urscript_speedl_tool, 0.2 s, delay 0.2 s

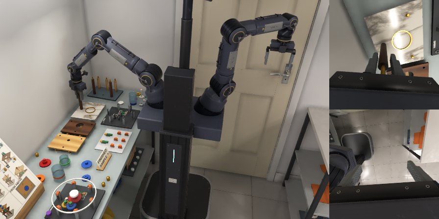R 607 655 1429, 0 100 0, 97 0 -22, 110. L -549 1042 1680, 0 100 0, 84 0 -55, 29. Base. Camera 1165, 1 56 83, 100 -2 0

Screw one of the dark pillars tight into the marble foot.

speedl(in_tool([0.000, 0.000, 0.000, 0.00, 0.00, 0.00]), a=5) # right
rq_move(0) # right
speedl(in_tool([-0.001, 0.002, 0.002, 0.00, 0.00, -2.09]), a=5) # left
rq_move(188) # left
set_base([0.000, 0.000, 0.00])
